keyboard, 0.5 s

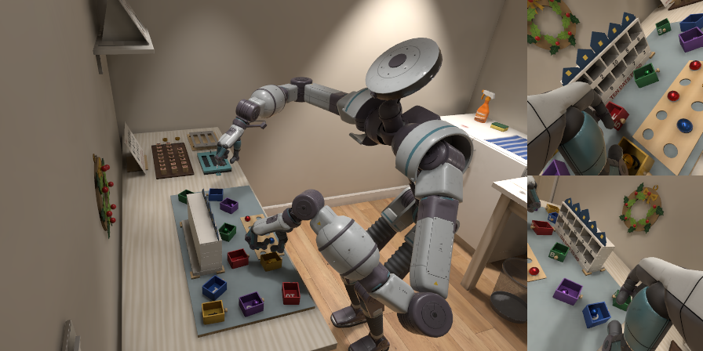R -120 757 1374, -9 99 -11, -65 -14 -74, 18, tips 24 32 133, 25 85 135, 9 55 92. L 47 834 923, -2 100 0, 99 2 -10, 17, tips 24 -32 133, 26 -85 136, 9 -54 92. Base. Camera 909, 3 51 86, 100 -5 0

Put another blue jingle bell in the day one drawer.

R> x1 L> d22 f20 w93 e5
